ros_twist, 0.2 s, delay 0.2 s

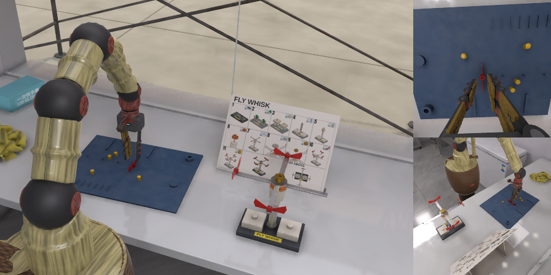R 659 160 70, 0 0 -100, -12 99 0, 28. Base. Camera -560 -587 1094, 78 29 -55, 37 -93 4

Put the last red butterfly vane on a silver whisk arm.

twist: {linear: {x: -0.007, y: 0.002, z: -0.104}, angular: {x: 0.00, y: 0.00, z: 0.00}}
gripper: {position: 0.028}
cmd_vel: {linear: {x: 0.000, y: 0.000}, angular: {z: 0.00}}
